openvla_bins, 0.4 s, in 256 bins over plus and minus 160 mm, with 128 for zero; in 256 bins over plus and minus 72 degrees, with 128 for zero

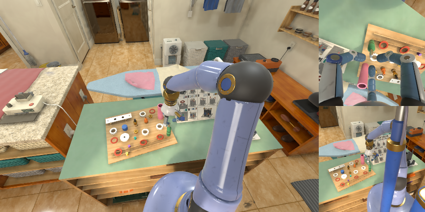R 54 86 762, 0 70 72, -100 5 -4, 28, tips 0 -24 133, 18 10 133, -18 10 133. Base. Camera 750, 0 -69 -72

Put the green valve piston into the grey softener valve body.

130 140 140 128 127 129 43 128 129 128 127 128 128 129 128 128 128 128 128
